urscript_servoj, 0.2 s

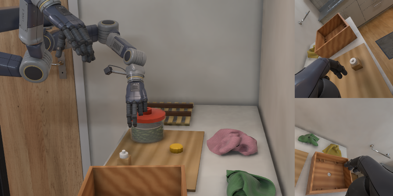R joints -31 89 26 76 -44 -116 -15, 563 -111 445, 0 0 -100, 100 0 0, 96, tips 15 -12 123, 21 106 124, 4 106 125, -13 107 122, -28 104 102. L joints 57 92 -103 87 115 -46 -38, 522 212 146, -1 1 -100, -55 84 1, 56, tips 16 -12 125, 24 -82 126, 6 -82 125, -10 -41 66, -21 -39 59. Torso joints 592. Base. Camera 1324 -930 639, -52 81 -28, 85 53 -3
servoj([-0.5493, 1.5514, 0.4523, 1.3350, -0.7703, -2.0179, -0.2614]) # right
rq_move(0) # right
set_thumb([0.015, -0.012, 0.123]) # right
set_index([0.021, 0.106, 0.124]) # right
set_middle([0.004, 0.106, 0.125]) # right
set_ring([-0.013, 0.107, 0.122]) # right
set_little([-0.028, 0.104, 0.102]) # right
servoj([0.9962, 1.5993, -1.8013, 1.5187, 1.9985, -0.8034, -0.6664]) # left
rq_move(107) # left
set_thumb([0.016, -0.012, 0.125]) # left
set_index([0.024, -0.082, 0.126]) # left
set_middle([0.006, -0.082, 0.125]) # left
set_ring([-0.010, -0.041, 0.066]) # left
set_little([-0.021, -0.039, 0.059]) # left
set_torso([0.592])
set_base([0.000, 0.000, 0.0000])

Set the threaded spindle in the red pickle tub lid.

servoj([-0.5502, 1.5480, 0.4531, 1.3390, -0.7696, -2.0174, -0.2621]) # right
servoj([0.8459, 1.7356, -2.0027, 1.6022, 1.8293, -0.5039, -0.1447]) # left
rq_move(108) # left
set_thumb([0.015, -0.012, 0.125]) # left
set_index([0.024, -0.083, 0.126]) # left
set_little([-0.021, -0.039, 0.060]) # left
set_torso([0.593])
set_base([0.000, 0.000, 0.0005])
